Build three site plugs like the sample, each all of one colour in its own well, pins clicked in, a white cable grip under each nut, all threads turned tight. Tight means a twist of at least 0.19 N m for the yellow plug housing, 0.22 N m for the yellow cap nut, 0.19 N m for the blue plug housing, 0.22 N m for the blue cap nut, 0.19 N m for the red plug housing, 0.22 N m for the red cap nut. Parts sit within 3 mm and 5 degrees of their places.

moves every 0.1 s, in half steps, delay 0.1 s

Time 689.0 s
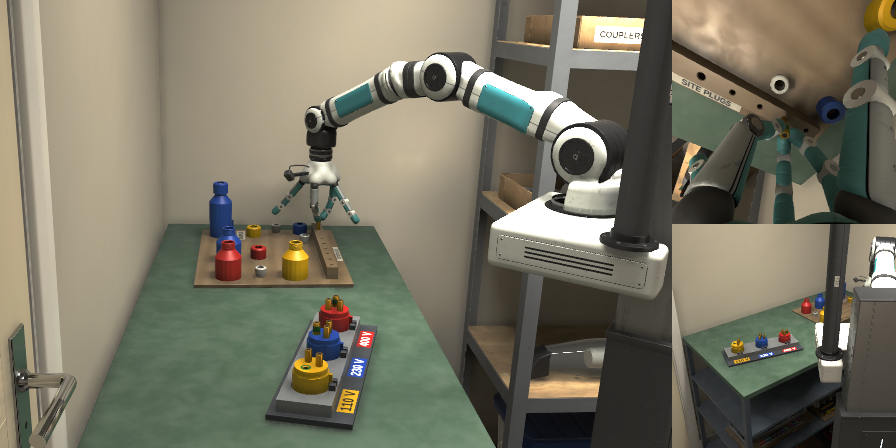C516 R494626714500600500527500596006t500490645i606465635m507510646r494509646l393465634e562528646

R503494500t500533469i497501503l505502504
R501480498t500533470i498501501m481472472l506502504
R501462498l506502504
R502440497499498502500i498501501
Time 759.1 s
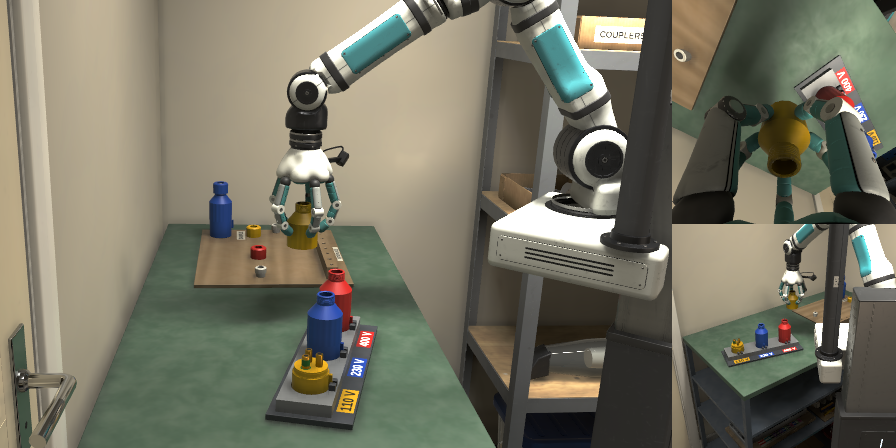C516 R489596581500600501490501401053t500467646i532490646m520528646r480529646l467490646e576480584

R517496389500420500500
R516494388500418500500
R515494385498418499500
R516496384497420500500
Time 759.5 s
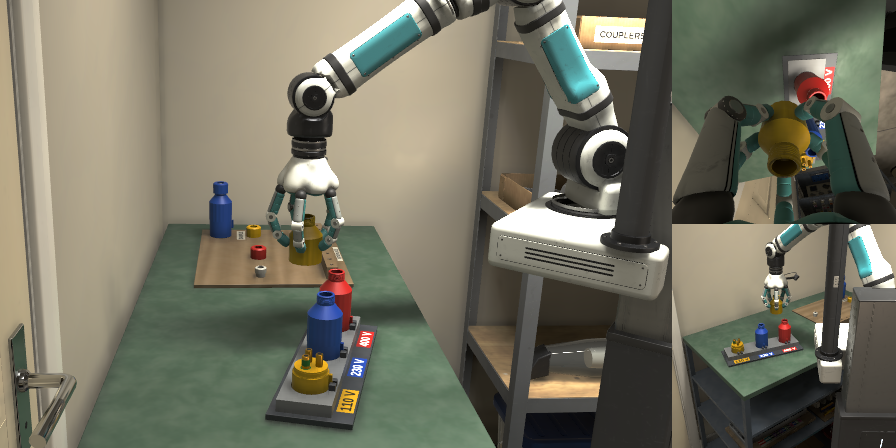C516 R491595557500600501548501412053t500467646i532490646m520528646r480529646l467490646e577480576

R516498384499420502500
R517498387499418502500
R515506393498418499500
R514514400498420499500
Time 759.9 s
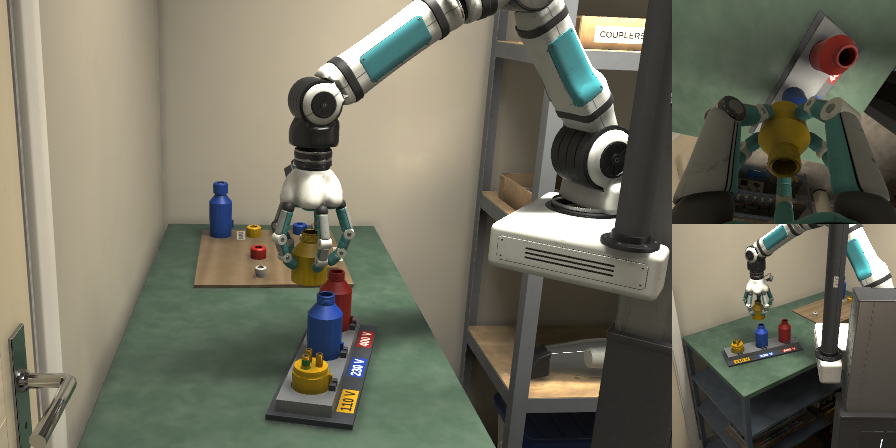C516 R494595532500600500589500455053t500467646i532490646m520528646r480529646l467490646e576483567

R513530404499426502500
R512542413499432502500
R509554436498446499500
R508558461498460499500
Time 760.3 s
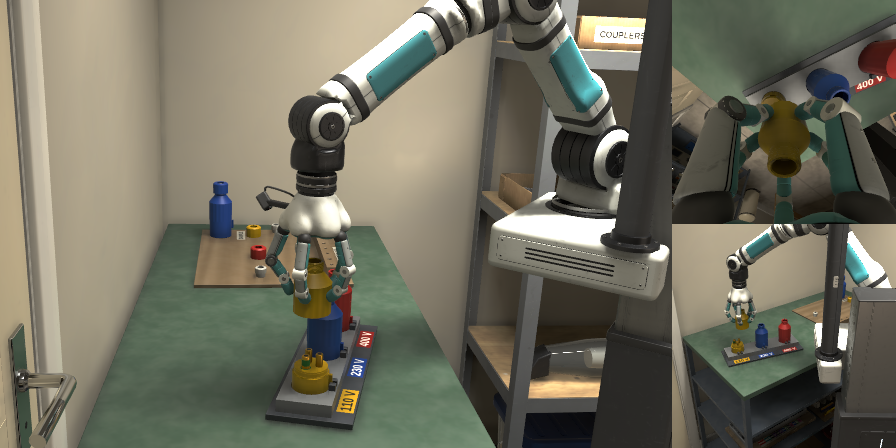C516 R496601511500600501600500509053t500467646i532490646m520528646r480529646l467490646e572488557

R506548482499474502500
R504530495499486502500
R502512501
hold
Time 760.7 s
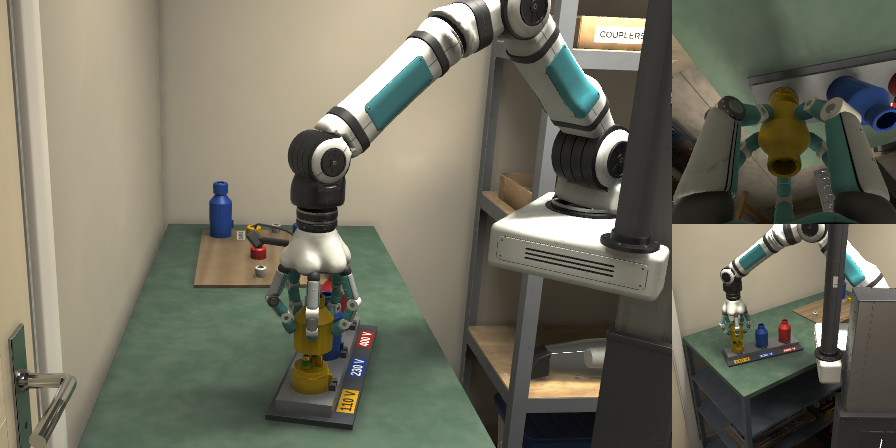C516 R496611505500600500595500530053t500467646i532490646m520528646r480529646l467490646e569493552

R502498501499500502500
hold
hold
R500506503501500498500
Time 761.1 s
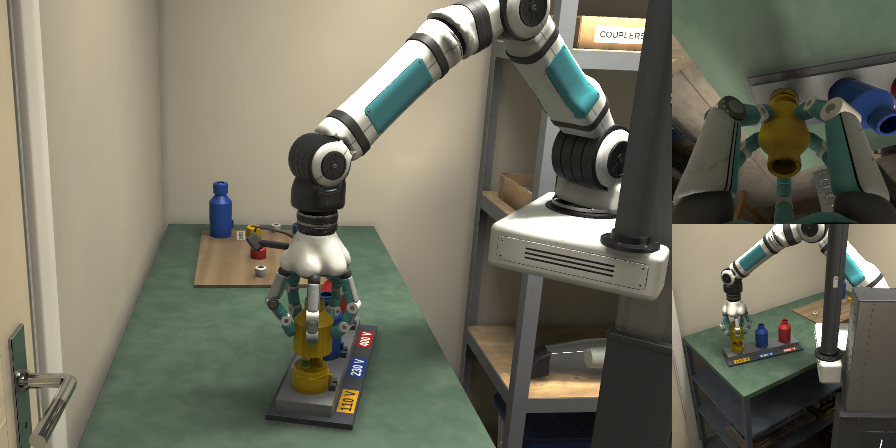C516 R496612505500600500595500531053t500467646i532490646m520528646r480529646l467490646e569494552

R499516502
R499524502
R502524501
R503522502
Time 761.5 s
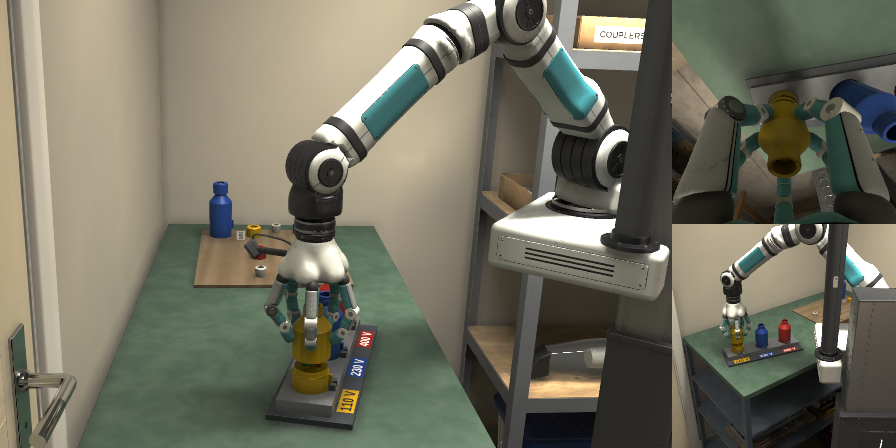C516 R496615505501600500595499531053t500467646i532490646m520528646r480529646l467490646e567496551

R503518502
R502510501
Ri473511486r517473485l527510487
hold
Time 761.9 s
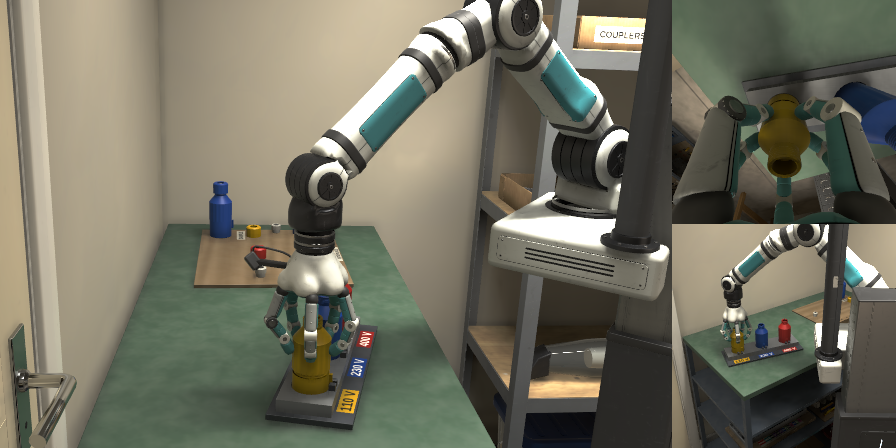C516 R496620505501600500595499531053t500467646i532490646m520528646r479529646l467490646e566497550

hold
R502498501500532500500t500518493i478509489m485478488r514477488l523509490
R502498501500566500500t500515494i481508491m487481490r512480490l519508492
R503498502500590500500t500513495i484507493m489483492r510482492l517507494
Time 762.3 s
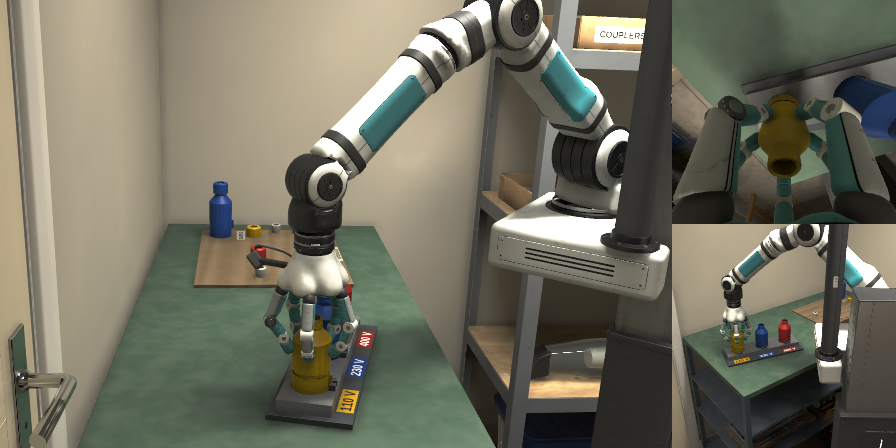C516 R496620505501600500599499516053t500467646i532490646m520528646r479529646l467490646e566497550

R503498502500602500500t500511496i486507494m491485493r509484493l515506495
R504500501500606500500i487506495m491486494r508485494l514506495
R504500501500608500500t500510496i488506495m492487494r508486494l513506495
R503500500500608500500t500510497i489506496m492487495
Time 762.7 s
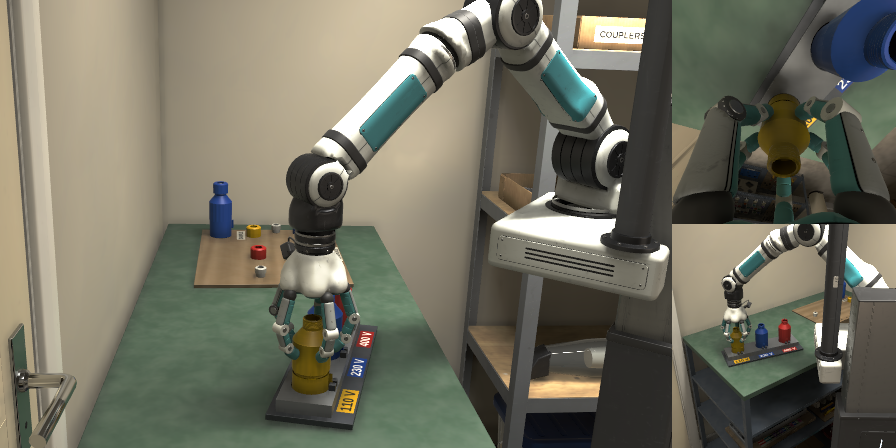C516 R496620506500600499584499445054t500466646i532490646m520528646r479529646l466489646e566497551

R503500500500610500500m492488495l512506496
R503500500500610500500t500509497r507487495
R503500500500608500500l511506496
R503500500500608500500i489506496
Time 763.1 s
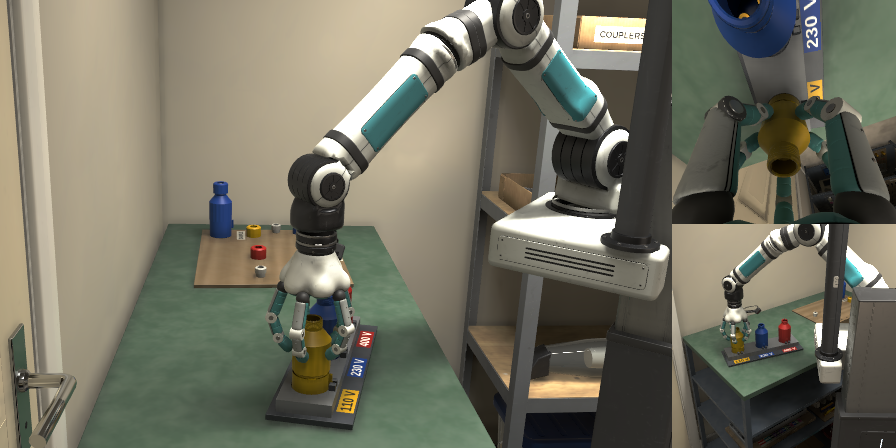C516 R496620505500600500519500402054t500466647i533490646m520528646r479529646l466490646e566497551

R503500500498606499500
R503500500497604500500
R503500500499604502500
R501500498500604500500
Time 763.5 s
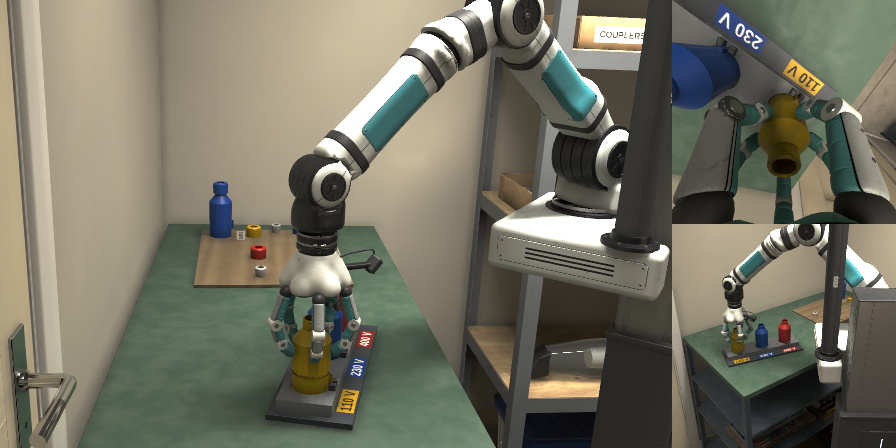C516 R496620505499600499445499416054t500466647i533490646m520528646r479529646l466490646e566497551

R501500498500604500500
R501500498500604500500
R501500498499606502500
R501500498499608502500
